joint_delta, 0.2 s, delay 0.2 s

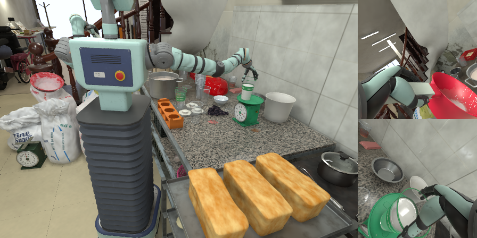R joints 26 68 12 48 57 -82 53, 406 -778 324, 0 0 -100, 45 -89 0, 81, tips 12 -16 101, 18 95 102, 3 88 105. L joints 51 21 24 113 68 -126 52, 540 305 549, 47 -19 -86, -88 -6 -47, 27, tips 13 -18 105, 18 -57 105, 4 -58 105. Torso joints 372. Base. Camera -989 -380 731, 88 5 -47, 7 -100 3

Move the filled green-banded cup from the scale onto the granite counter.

R502499499496499501498493t500525505i500484505m501494501 L500500499500499501500485t502481495i499513496m500505499 B500500500
